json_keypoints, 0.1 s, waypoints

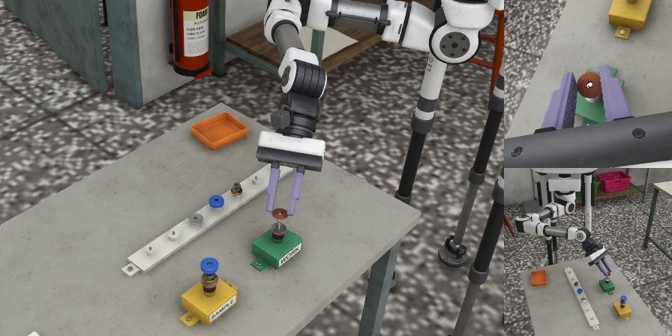R 797 241 106, 47 56 -68, 77 -64 0, 25. Base. Camera 1287 1010 909, -38 -68 -62, -89 46 4
{"arm": {"points": [740.2, 173.2, 187.7, 779.9, 255.2, 106.4, 814.2, 226.5, 106.5]}, "base": [0.0, 0.0, 0.000]}

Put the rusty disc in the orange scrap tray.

{"arm": {"points": [739.8, 171.4, 201.0, 782.5, 250.9, 119.8, 810.8, 227.2, 119.9]}, "base": [0.6, -0.1, 0.000]}
